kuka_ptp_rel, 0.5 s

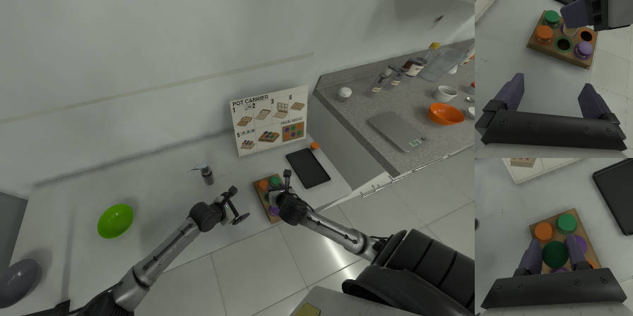R joints -25 30 -11 134 -17 -76 -122, 329 -334 114, 62 -35 -70, -49 -87 0, 43. L joints 45 12 -84 95 65 -41 156, 370 -163 110, -8 -76 -64, -99 10 0, 94. Torso joints 403. Base. Camera 215 -42 788, 42 -32 -85, -61 -79 0

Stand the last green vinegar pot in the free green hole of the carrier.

R: PTP_REL {A1 0.43, A2 -1.79, A3 -2.92, A4 -6.63, A5 -3.33, A6 6.03, A7 1.91}
R: GRIP(36.7)
L: PTP_REL {A1 0.01, A2 0.05, A3 0.00, A4 0.05, A5 0.01, A6 -0.02, A7 0.01}
